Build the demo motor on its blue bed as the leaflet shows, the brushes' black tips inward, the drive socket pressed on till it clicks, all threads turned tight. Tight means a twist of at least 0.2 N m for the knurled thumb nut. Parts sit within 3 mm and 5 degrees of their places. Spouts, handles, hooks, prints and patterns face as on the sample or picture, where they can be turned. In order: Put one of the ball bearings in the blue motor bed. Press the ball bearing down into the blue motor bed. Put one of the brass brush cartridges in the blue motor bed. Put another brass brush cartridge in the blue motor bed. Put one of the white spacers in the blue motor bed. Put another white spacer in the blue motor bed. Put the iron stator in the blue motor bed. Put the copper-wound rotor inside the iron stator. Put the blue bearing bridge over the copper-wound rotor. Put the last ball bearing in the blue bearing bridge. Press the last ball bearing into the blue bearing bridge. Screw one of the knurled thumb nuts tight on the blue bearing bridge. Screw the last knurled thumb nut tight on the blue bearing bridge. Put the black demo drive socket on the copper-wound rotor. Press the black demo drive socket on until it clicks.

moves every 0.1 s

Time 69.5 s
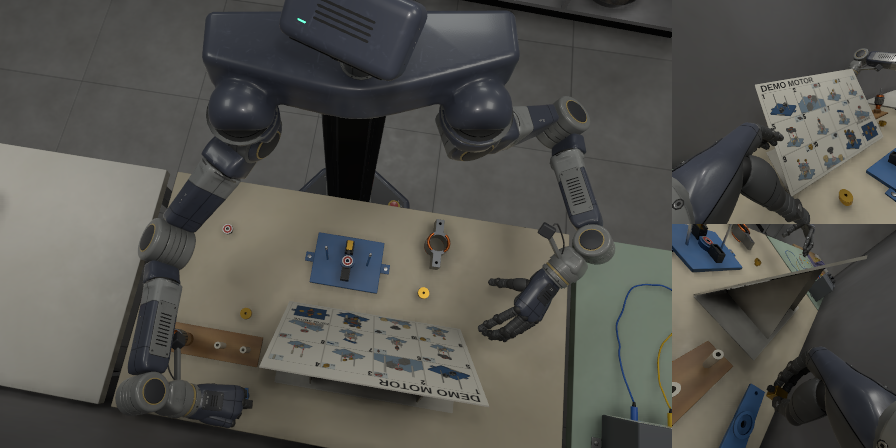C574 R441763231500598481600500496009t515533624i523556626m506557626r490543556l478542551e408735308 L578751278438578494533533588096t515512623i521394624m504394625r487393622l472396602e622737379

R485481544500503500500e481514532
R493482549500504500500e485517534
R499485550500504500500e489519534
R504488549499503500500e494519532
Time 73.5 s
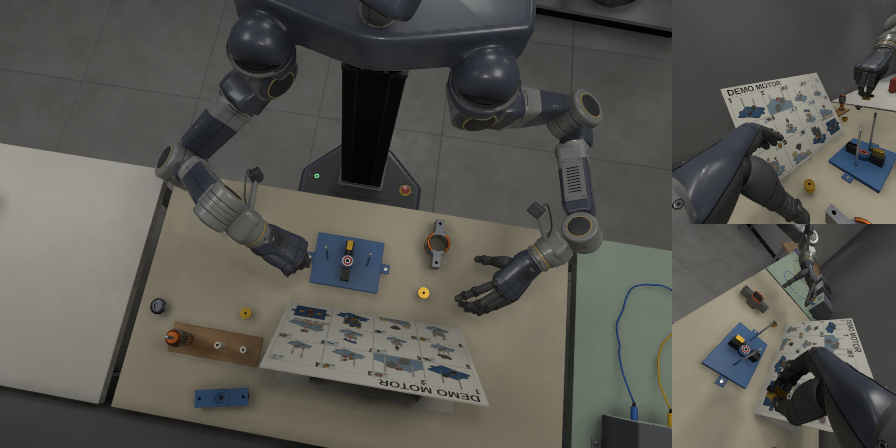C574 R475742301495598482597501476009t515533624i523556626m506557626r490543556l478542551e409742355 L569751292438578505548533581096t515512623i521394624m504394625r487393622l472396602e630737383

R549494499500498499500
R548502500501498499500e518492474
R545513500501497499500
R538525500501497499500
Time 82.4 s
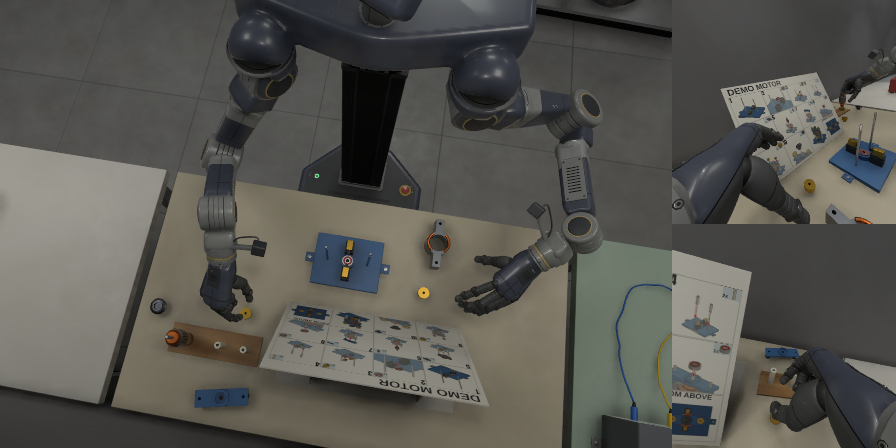C574 R445757277530591472454488412016t515525624i515568626m506544574r490540566l479539560e425765372 L569751292438578505548533581096t515512623i521394624m504394625r487393622l472396602e630737383

R482501484500517493500
R483502484499516494500
R483502485499516494500
R484502486498516494500
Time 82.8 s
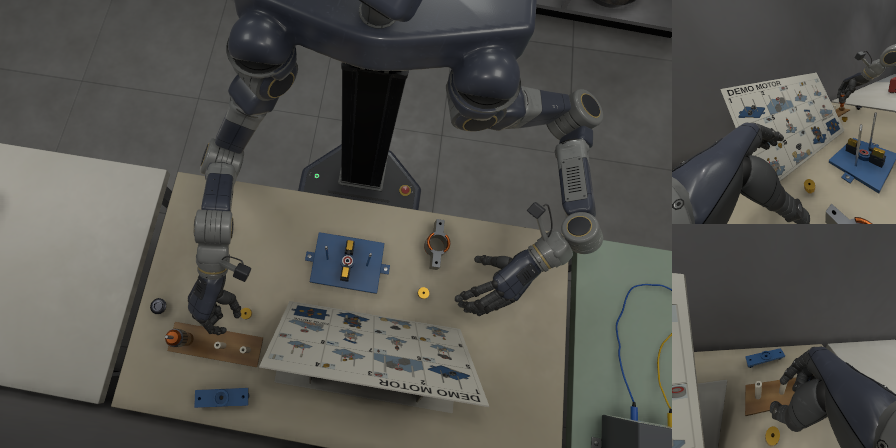C574 R438757270531588465435493424016t515525624i515568626m506544574r490540566l479539560e426764368 L569751292438578505548533581096t515512623i521394624m504394625r487393622l472396602e630737383

R484503486498517494500
R485505487498517494500
R486506488497516494500
R487508489496516495500
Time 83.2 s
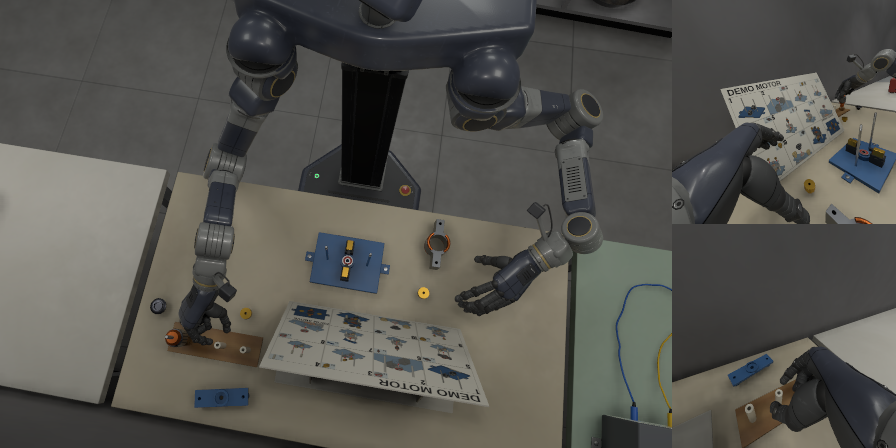C574 R432759263529584455418498443016t515525624i515568626m506544574r490540566l479539560e428764365 L569751292438578505548533581096t515512623i521394624m504394625r487393622l472396602e630737383

R489510491495517496500
R493513494495516496500
R496515497496513497500e507504503
R498515499498507499500
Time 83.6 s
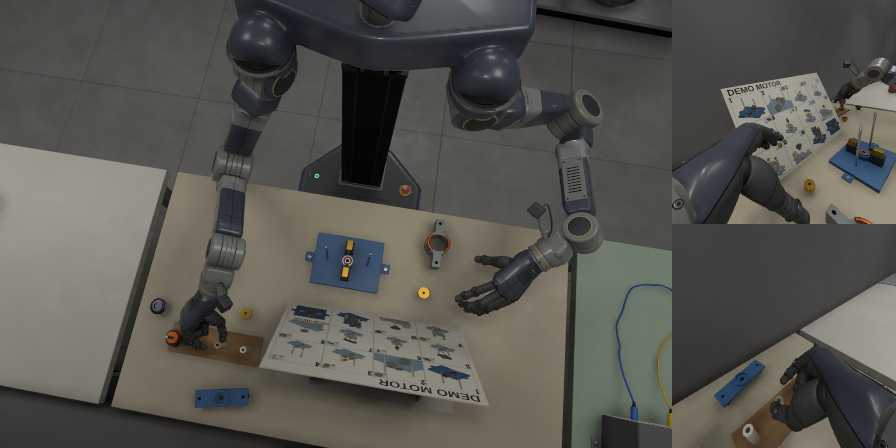C574 R428765259522579443406500465016t515525624i515568626m506544574r490540566l479539560e432766365 L569751292438578505548533581096t515512623i521394624m504394625r487393622l472396602e630737383

R499512501
hold
hold
hold
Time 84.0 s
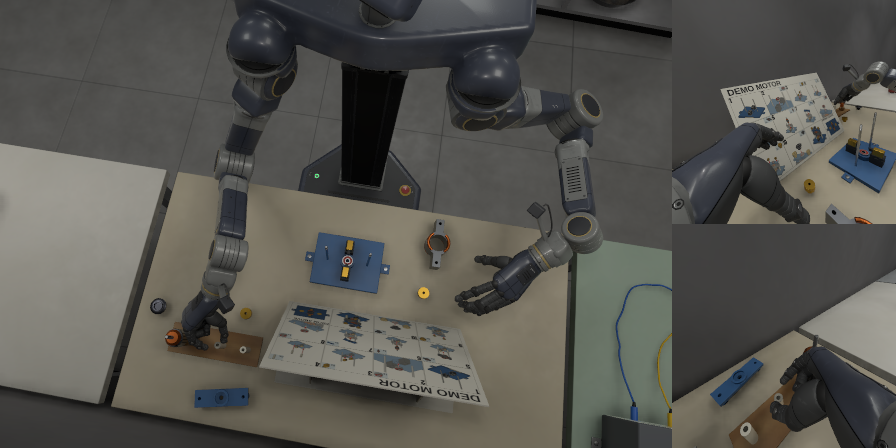C574 R428768259521579442406500465016t515525624i515568626m506544574r490540566l479539560e433767366 L569751292438578505548533581096t515512623i521394624m504394625r487393622l472396602e630737383

R500504500
R500508499499500500500
R500511500
R500512501
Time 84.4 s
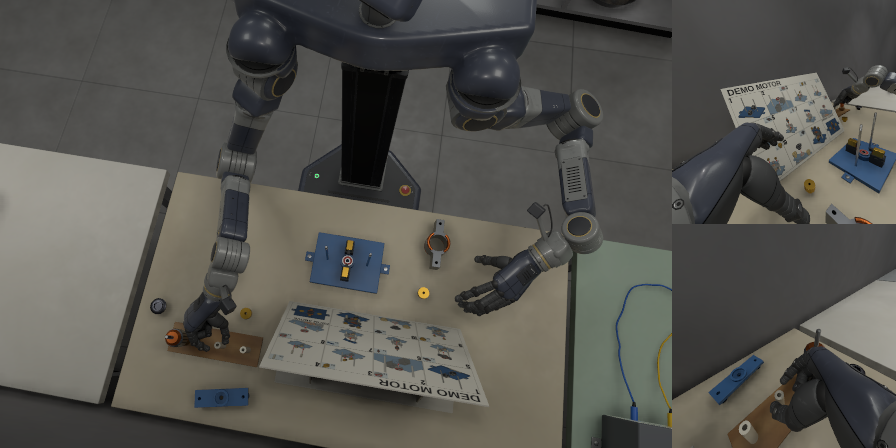C574 R428772259521579442406500465016t515525624i515568626m506544574r490540566l479539560e434768368 L569751292438578505548533581096t515512623i521394624m504394625r487393622l472396602e630737383

R500510501
R500507501
hold
hold
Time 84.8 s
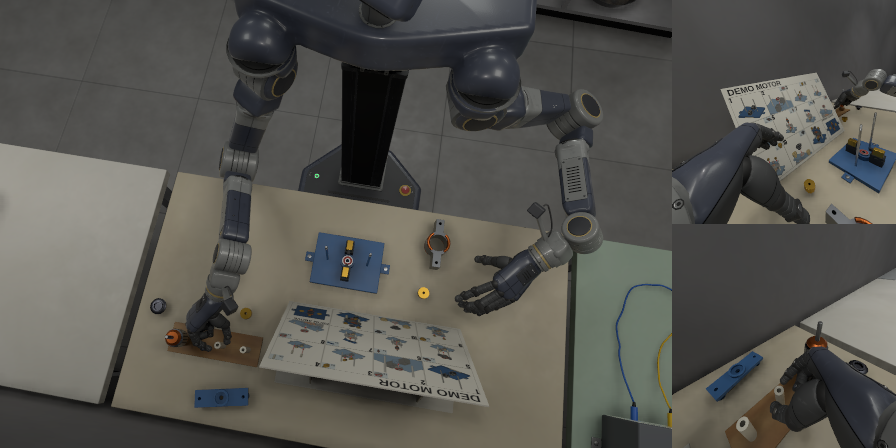C574 R428774259521579442406500465016t515525624i515568626m506544574r490540566l479539560e435769369 L569751292438578505548533581096t515512623i521394624m504394625r487393622l472396602e630737383

hold
R499500501t500505500i500494500
R498500501500500499500
Ri500494500
Rt500504500i501494500
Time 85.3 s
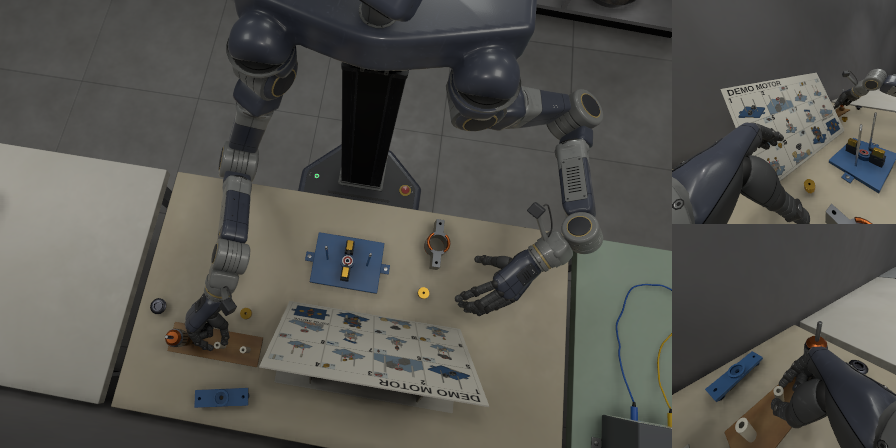C574 R428774259522578442406501465008t515530624i516562626m506544574r490540566l479539560e435769369 L569751292438578505548533581096t515512623i521394624m504394625r487393622l472396602e630737383

Ri501494500
Rt500503500i501494500
Rt500501500i500497499
Rt500505499i500494498m500500499r500500499l500500499
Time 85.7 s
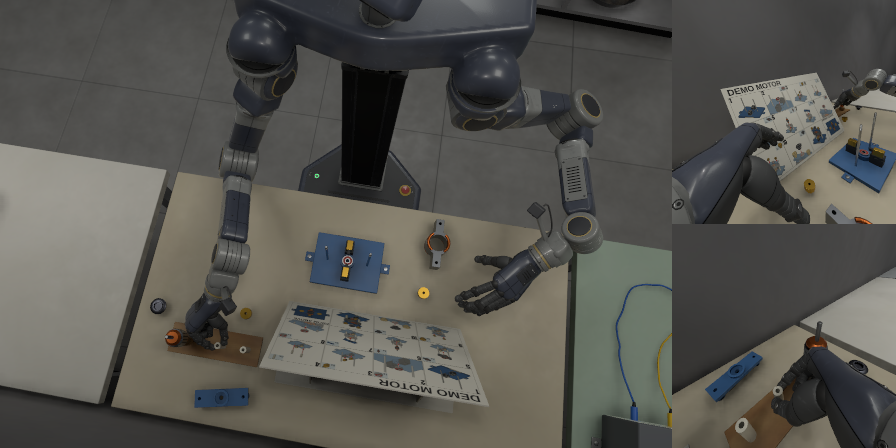C574 R428774259522578442406500465005t515531625i516558626m506544574r490540566l479539560e435769369 L569751292438578505548533581096t515512623i521394624m504394625r487393622l472396602e630737383

Rt501510497i501491496m500500497r500500497l501500497
Rt501512496i502489496
Rm500500497r500500497l501501497
Rt501512497i502489497m500500497r500500497l501500497
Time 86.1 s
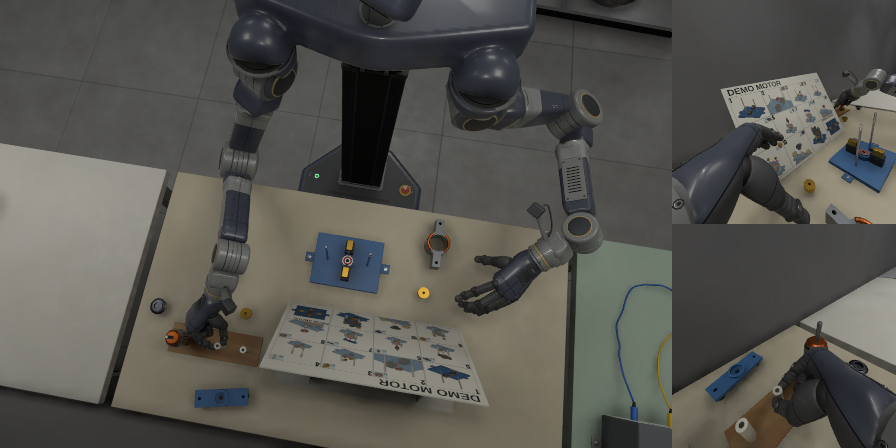C574 R428774259522578442406500465003t515533624i516557625m506544571r490540563l479540556e435769369 L569751292438578505548533581096t515512623i521394624m504394625r487393622l472396602e630737383

Rm500500497r500500497l500500498
Rm500500497r500500497l500500498
R500498502
R500492502i501488496m500500497r500501497l500501498
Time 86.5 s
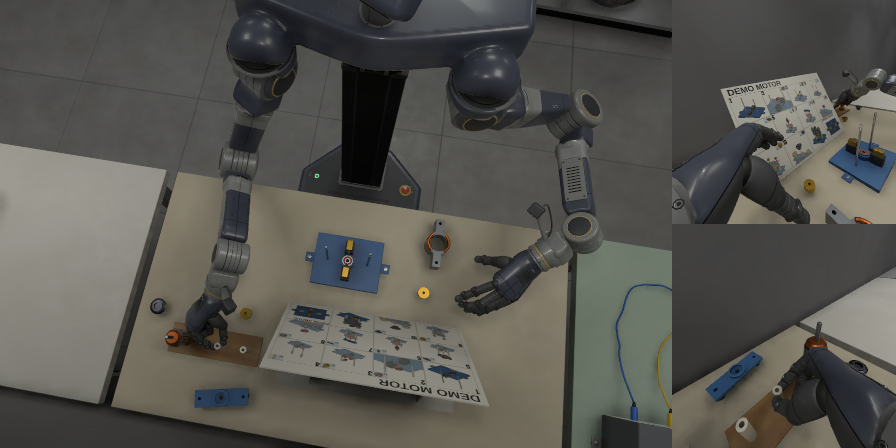C574 R428774259522578442406501465003t515533624i516557626m506544568r490540559l479540554e435769369 L569751292438578505548533581096t515512623i521394624m504394625r487393622l472396602e630737383

R500484501
R500474501500497500500m500500497l500501498
R502467503500493500500m500500497r499501498
R509461510500488500500e485490493
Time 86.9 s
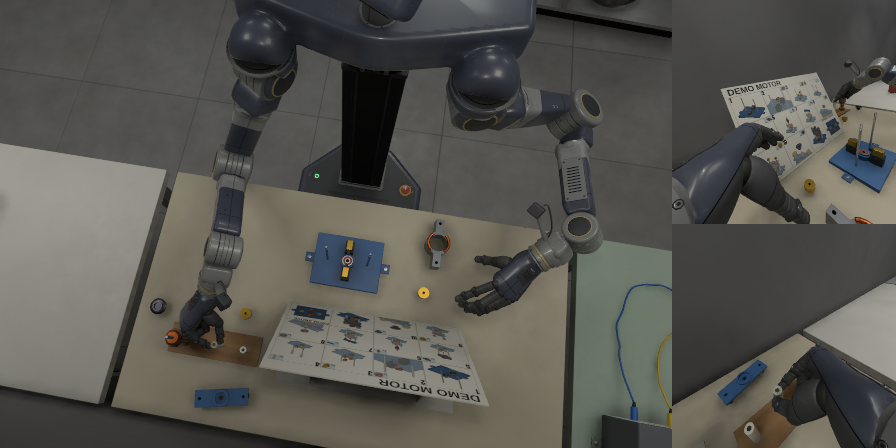C574 R429762260526578444409500459003t515533624i516557626m506544564r490541557l478541551e432766366 L569751292438578505548533581096t515512623i521394624m504394625r487393622l472396602e630737383

R517458517500484500500e484490495
R525462523500482500500m500501499r500502499l500501499
R531469527500482500500
R534475530500483500500
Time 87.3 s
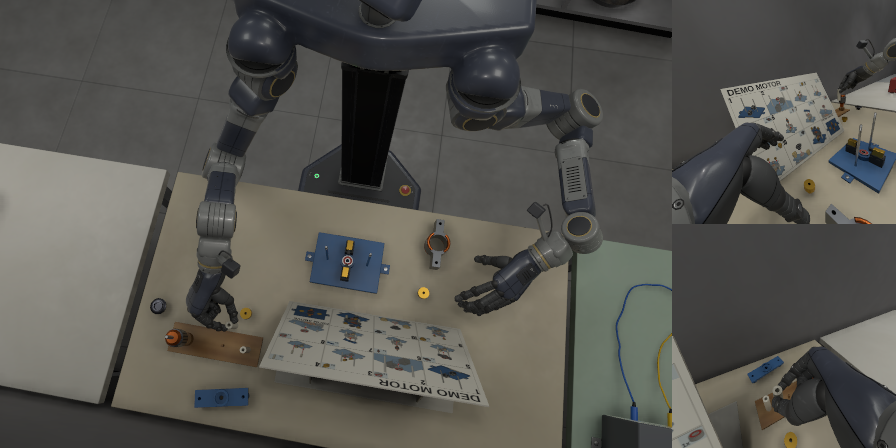C574 R441747270539579452423500436003t515533624i516557626m506545563r490543556l478542550e427764365 L569751292438578505548533581096t515512623i521394624m504394625r487393622l472396602e630737383

R536480532500484499500
R537483532500485499500
R537485532500485500500e498499499
R538486533501485500500e497497497
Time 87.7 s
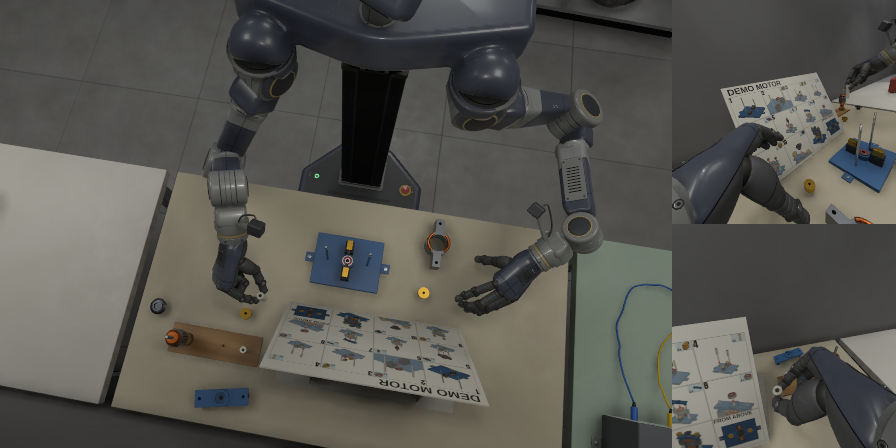C574 R458739284549579462439499421003t515533624i516557626m506545563r490543556l478542550e427764365 L569751292438578505548533581096t515512623i521394624m504394625r487393622l472396602e630737383

R538485533501485499500e499496493
R539485532500485499500e500495490
R539486532500485499500
R539488533500484500500
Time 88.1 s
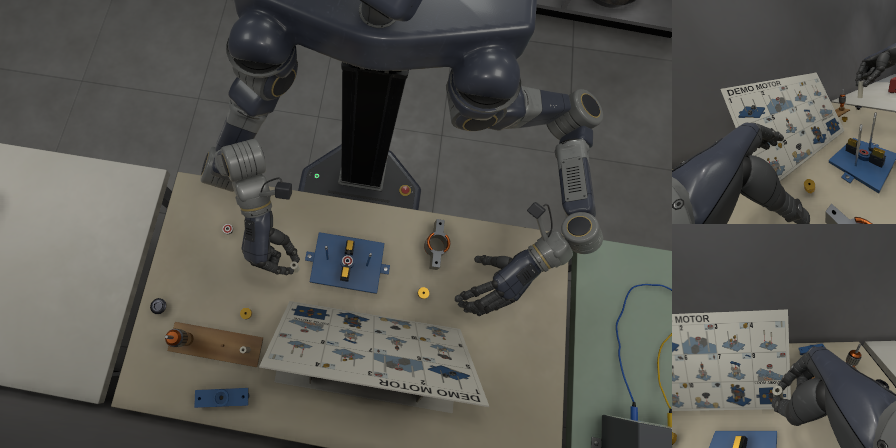C574 R475733299556578474458500409003t515533624i516557626m506545563r490543556l478542550e427762361 L569751292438578505548533581096t515512623i521394624m504394625r487393622l472396602e630737383

R538491532500483500500
R533500528500483499500
R527508523501484499500
R515513514501490500500
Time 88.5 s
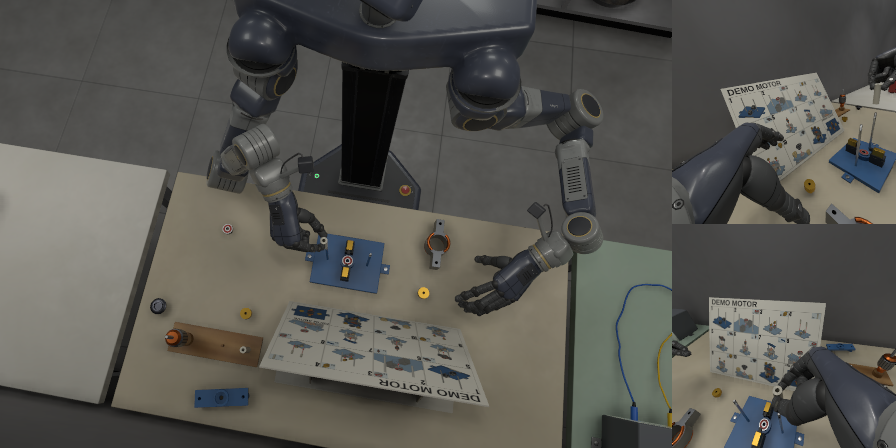C574 R489734310561579488481500402003t515533624i516557626m506545563r490543556l478542550e430763360 L569751292438578505548533581096t515512623i521394624m504394625r487393622l472396602e630737383

R505515506500496500500
R500510501
hold
hold
R499500501
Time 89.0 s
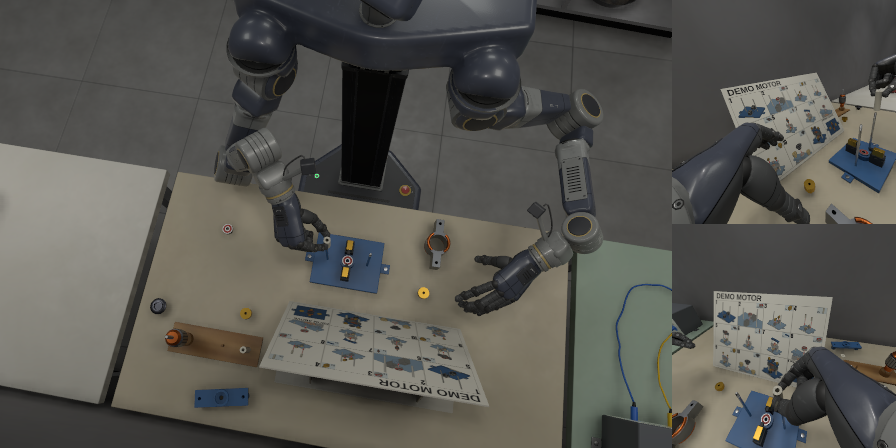C574 R490738310561579489483500402003t515533624i516557626m506545563r490543556l478542550e433767365 L569751292438578505548533581096t515512623i521394624m504394625r487393622l472396602e630737383

hold
hold
R497503502498499499500
R496506502496499498500
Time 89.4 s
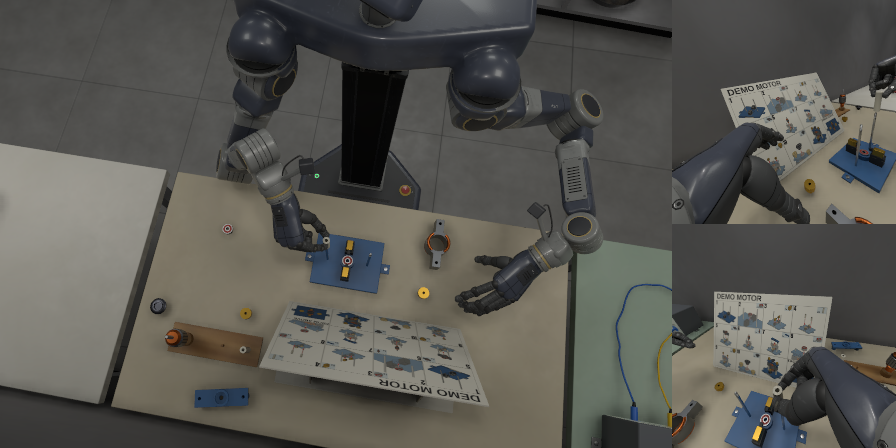C574 R489739310562578488483499401003t515533624i516557626m506545563r490543556l478542550e434768367 L569751292438578505548533581096t515512623i521394624m504394625r487393622l472396602e630737383

R497506502497500498500
R499506502
R499507501
R499508500e505504511
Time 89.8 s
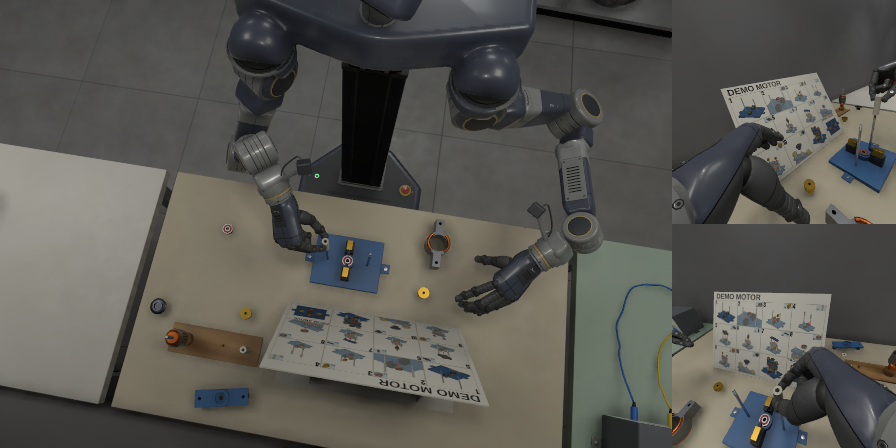C574 R489742310563577487483497401003t515533624i516557626m506545563r490543556l478542550e438772375 L569751292438578505548533581096t515512623i521394624m504394625r487393622l472396602e630737383

R500508501
R499507502
R499506502
R499505501
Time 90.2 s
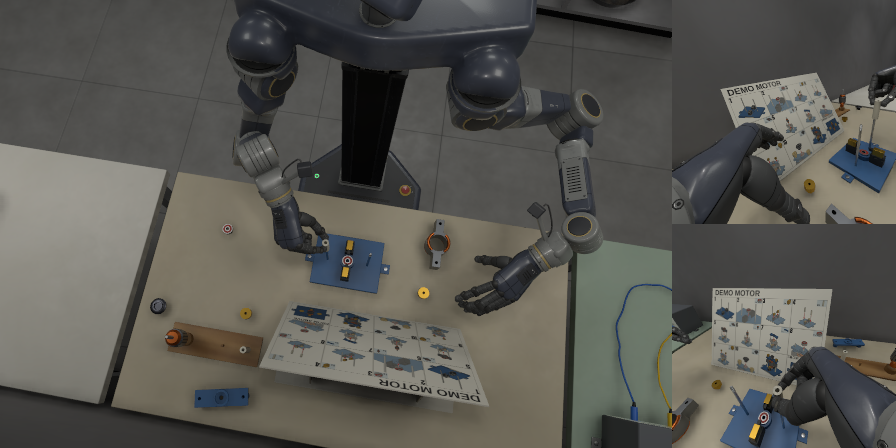C574 R489745311563577487483497401003t515533624i516557626m506545563r490543556l478542550e441774380 L569751292438578505548533581096t515512623i521394624m504394625r487393622l472396602e630737383

hold
hold
hold
R500508501
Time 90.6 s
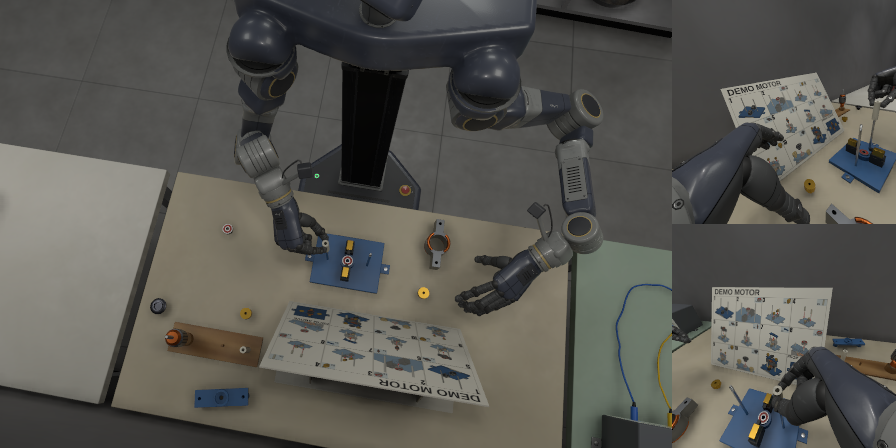C574 R489746310563577487483497401003t515533624i516557626m506545563r490543556l478542550e442774381 L569751292438578505548533581096t515512623i521394624m504394625r487393622l472396602e630737383

R500517501501500500500
R500528501
R499537501
R500541501
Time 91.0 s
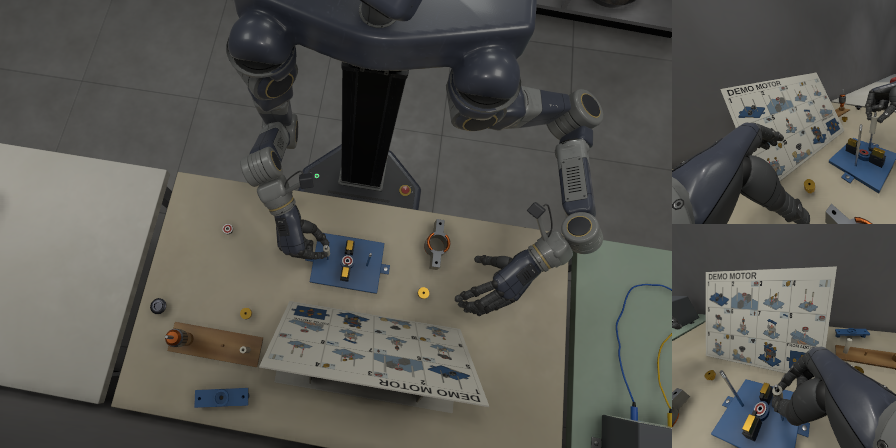C574 R489757310563577488483498401003t515533624i516557626m506545563r490543556l478542550e459777395 L569751292438578505548533581096t515512623i521394624m504394625r487393622l472396602e630737383

R500540501
R499532501
R499522501
R499514501
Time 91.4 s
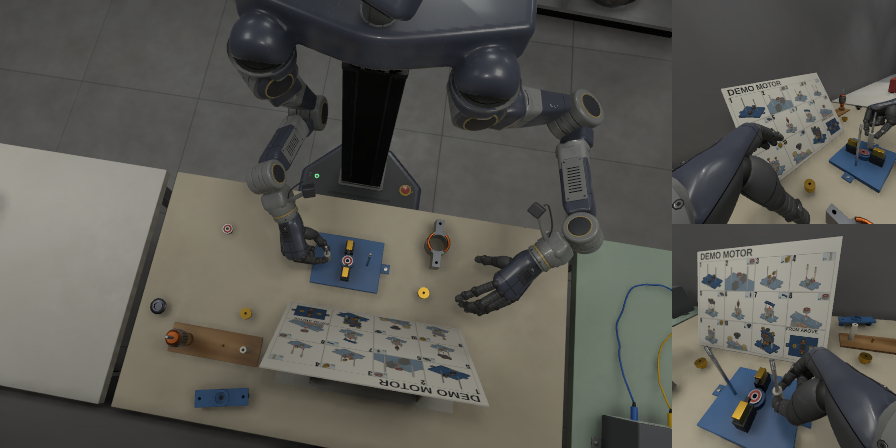C574 R489772310563577488483498401003t515533624i516557626m506545563r490543556l478542550e477774407 L570751292438578505548533581096t515512623i521394624m504394625r487393622l472396602e630737383

R499509501
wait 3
Rt500509497i501492497
Rt500503499i500497499
R499499501t500499500i500501500
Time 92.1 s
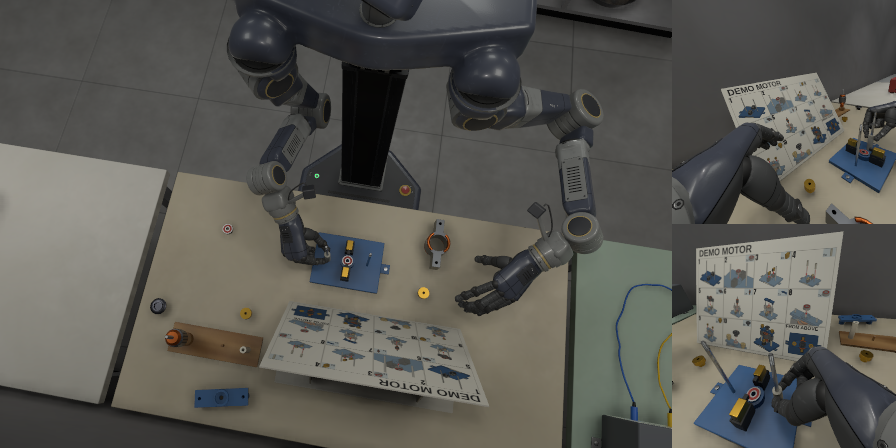C574 R489774310563577487483498401004t516533624i516557626m506545563r490543556l478542550e479773408 L569751292438578505548533581096t515512623i521394624m504394625r487393622l472396602e630737383

R499498501t500498500i500502500
Rt500497500i500503500
Rt500496500i499504500
Rt500492500i499510500m500498503r500498504l500498504
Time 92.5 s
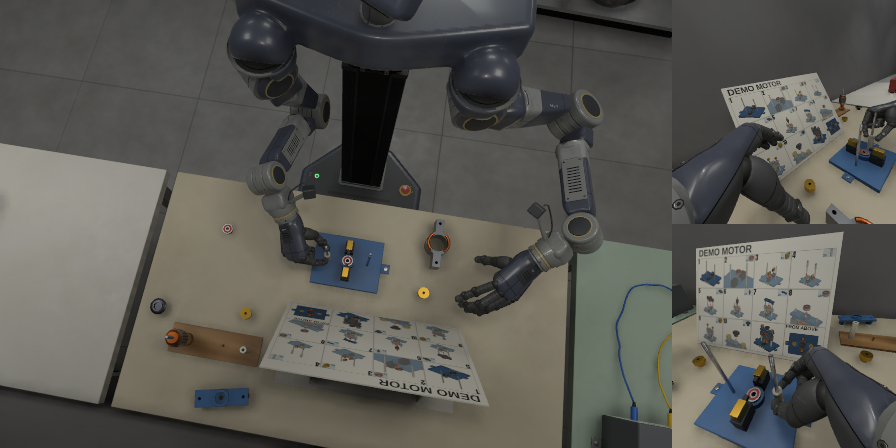C574 R489773310563577488483498401008t515529624i516560626m506545563r490543556l478542550e479773408 L569751292438578505548533581096t515512623i521394624m504394625r487393622l472396602e630737383

Rt500496500m500499503l500499503
Rm500499507r500498507l501498506
Rt500501500m500500504r500500504l501499503
R499495502r500500502
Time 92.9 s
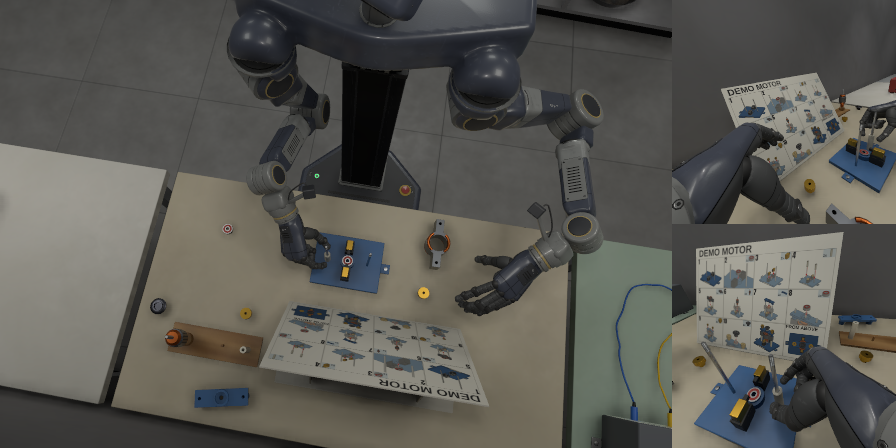C574 R489773310563577488483498401017t515525624i515569626m506543569r490541562l479539556e479773408 L569751292438578505548533581096t515512623i521394624m504394625r487393622l472396602e630737383

R499488502i500499499m500500502r500500502l500500502
R499480501
R498474500m500500502r500500502
R489473496499501500500m500500502r500500502l500500502
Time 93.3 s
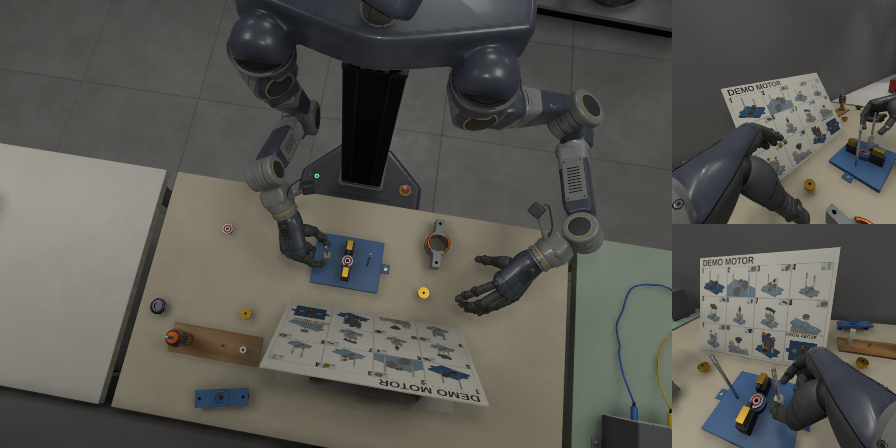C574 R489766310562577488483498401016t515525624i515568625m507543571r490541564l478539558e471776402 L570751292438578505548533581096t515512623i521394624m504394625r487393622l472396602e630737383

R475474489497502500500m500500502
R464481481496503501500m500500502r500499501
R459491476496504501500m500500502
R460497471496504500500l501500500e467496484
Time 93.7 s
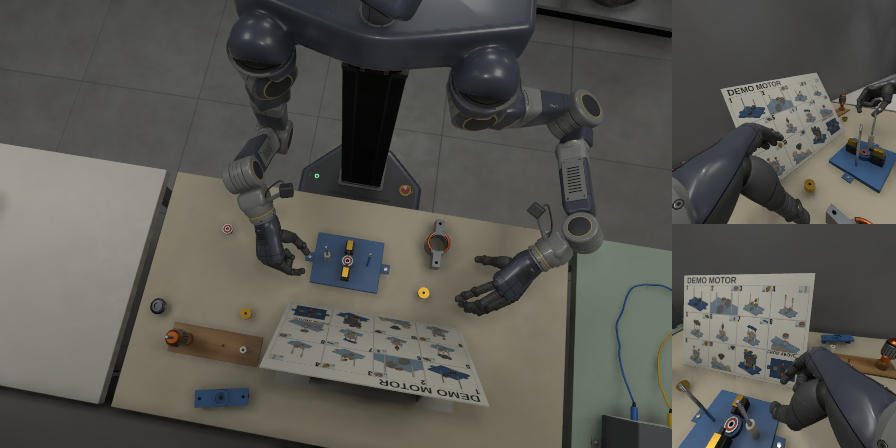C574 R477758304561577482480494402016t515525624i515569625m507543573r490540566l478539559e453777391 L569751292438578505548533581096t515512623i521394624m504394625r487393622l472396602e630737383

R463499466496503501500
R466499461497503501500
R470499459
R472500458500500500500
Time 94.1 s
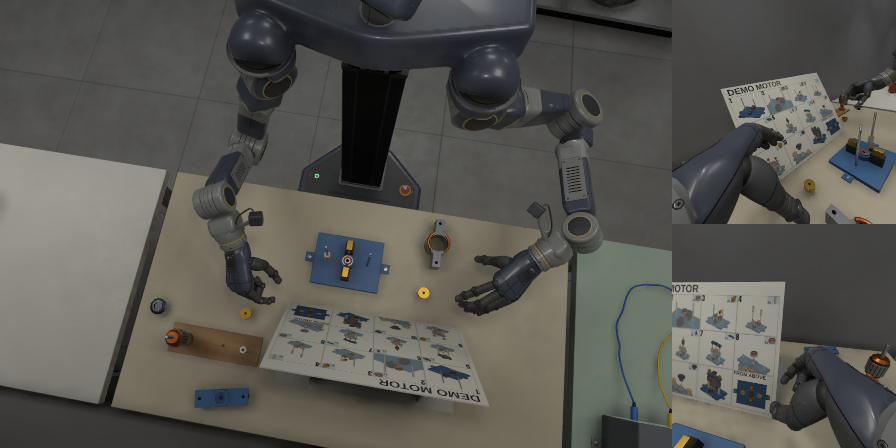C574 R460757285559577476475489404016t515525624i515569625m507543574r490540566l479539559e437773382 L569751292438578505548533581096t515512623i521394624m504394625r487393622l472396602e630737383

R473500457501499500500
R473501456503498500500
R474503455505497500500
R476509458505496500500e478472466
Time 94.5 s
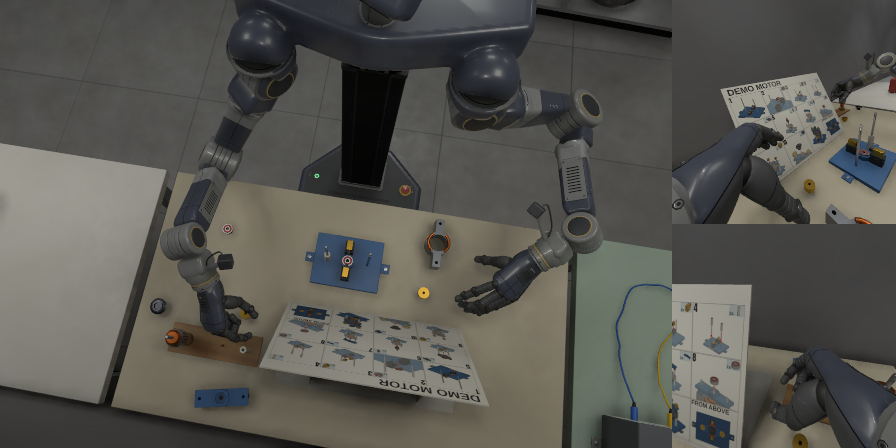C574 R448758266560578483479495402016t515525624i515569625m507543574r490540566l479539559e423762366 L569751292438578505548533581096t515512623i521394624m504394625r487393622l472396602e630737383

R480518464505496500500e486476472
R486522477504497500500
R495520492
R500514500
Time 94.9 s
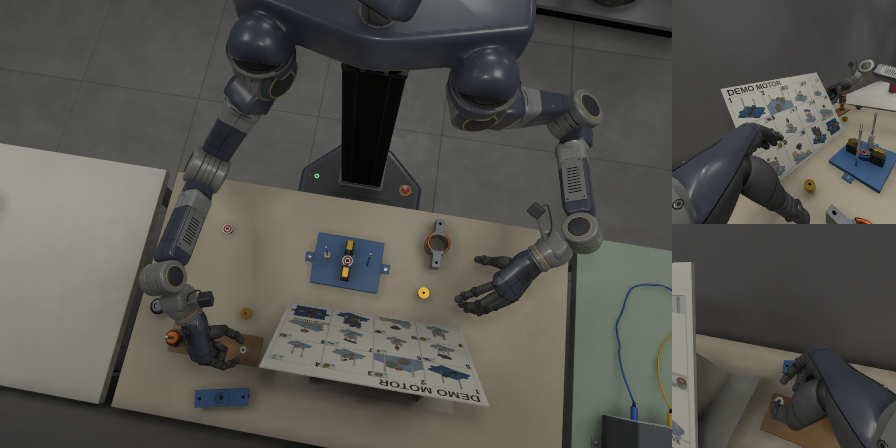C574 R442765255561578490484500401016t515525624i515569625m507543574r490540566l479539559e420755358 L569751292438578505548533581096t515512623i521394624m504394625r487393622l472396602e630737384

hold
hold
hold
hold
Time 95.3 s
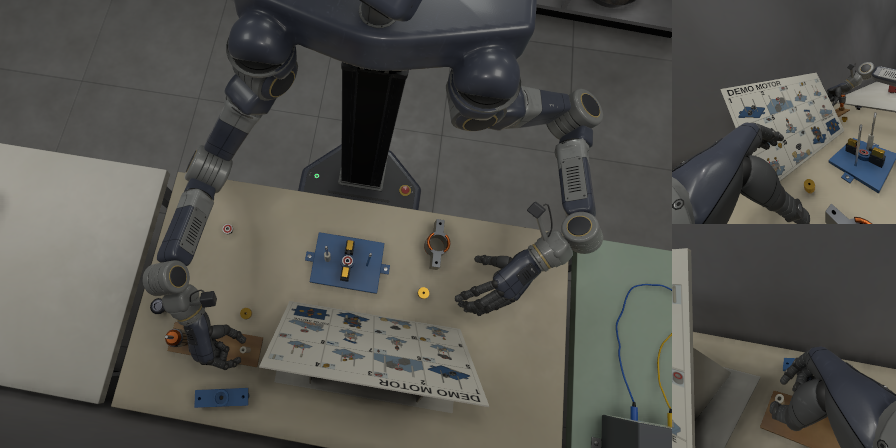C574 R442767255561578490483500401016t515525624i515569625m507543574r490540566l479539559e420756359 L569751292438578505548533581096t515512623i521394624m504394625r487393622l472396602e630737384

hold
R500504501
R500509501
R501512501
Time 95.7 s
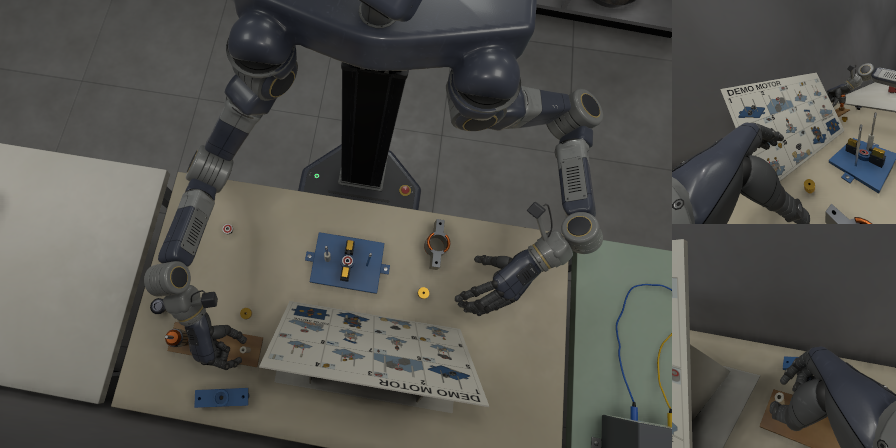C574 R442770255561579490483500401016t515525624i515569625m507543574r490540566l479539559e421757359 L569751292438578505548533581096t515512623i521394624m504394625r487393622l472396602e630737383

R501512501
R500510502
R499507502
R499503501
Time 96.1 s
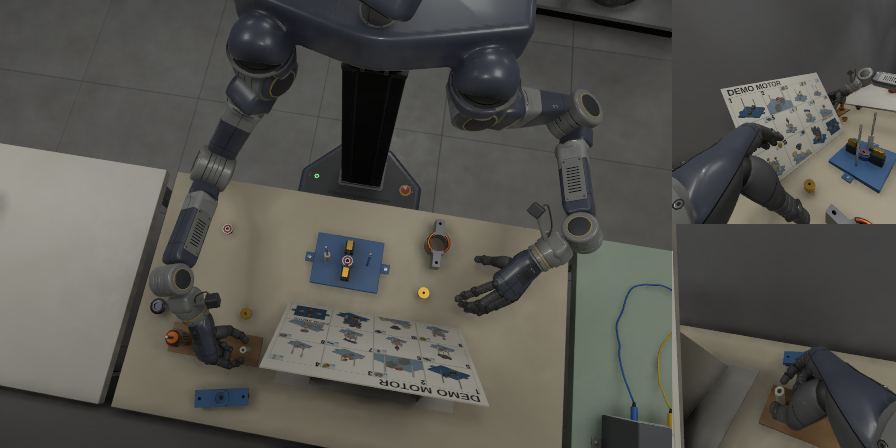C574 R442774255561579490483500401016t515525624i515569625m507543574r490540566l479539559e422758360 L569751292438578505548533581096t515512623i521394624m504394625r487393622l472396602e630737383

hold
hold
R500499501500500501500t500504500i500497500
Rt500505500
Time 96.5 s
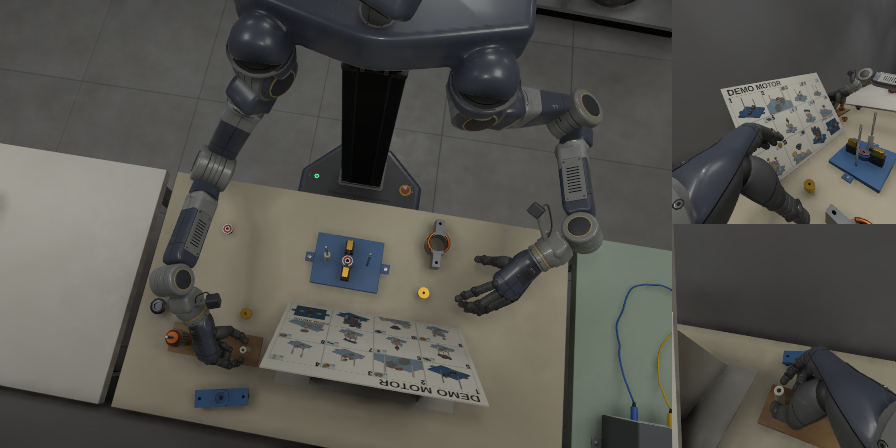C574 R442774255560579490483500401013t515527624i515567625m507543574r490540566l479539559e422758360 L569751292438578505548533581096t515512623i521394624m504394625r487393622l472396602e630737383

Rt500505500i500496500
R499499501t500505500i500496500
Rt499504500i500496500
Rt499504500i500496500
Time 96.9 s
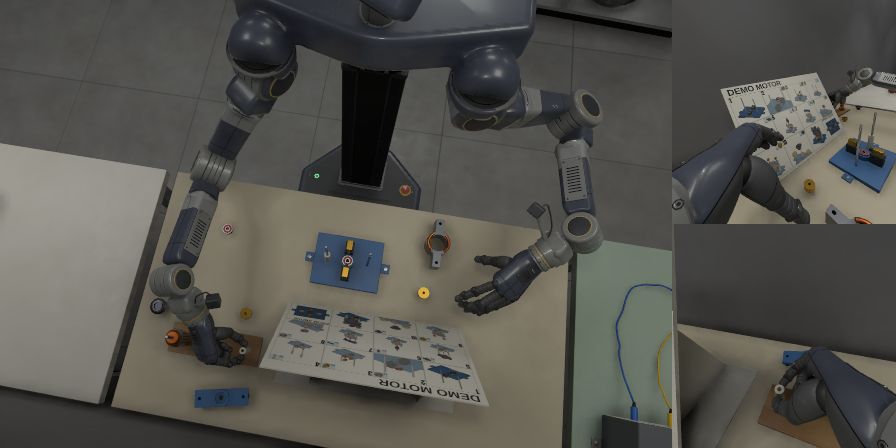C574 R442774255560579490483500401006t515532625i515563625m507543574r490540566l479539559e422758360 L569751292438578505548533581096t515512623i521394624m504394625r487393622l472396602e630737383

Rt500505500i501496500
Rt500505500i500496500
Rt500503499i500498499
Rt501506498i501494498m500500499r500500499l500500499
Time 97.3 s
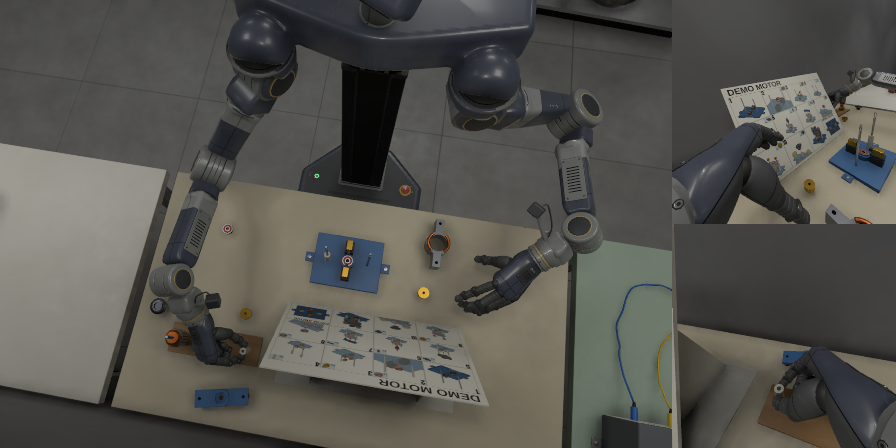C574 R442774255560579490483500401003t515535625i515561625m507543574r490540566l479539559e422758360 L569751292438578505548533581096t515512623i521394624m504394625r487393622l472396602e630737383

Rt501510496i502490496m500500497r500500497l500500497
Rt501511496i502489497
Rt501511496m500500497r500500497l501500497
Rm500500497r500500497
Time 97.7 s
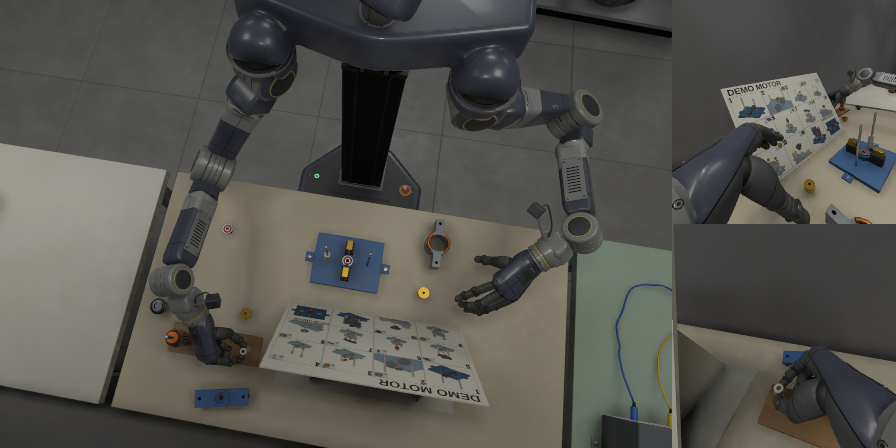C574 R442774255560579490483500401001t515536624i516560625m507543570r490540562l479539556e422758360 L569751292438578505548533581096t515512623i521394624m504394625r487393622l472396602e630737383

R500498501m500500497l501501498
R500492501m500500497r500500497l500500498
R500484501
R501474501500497500500t501510497m500500497r500501497l500500498
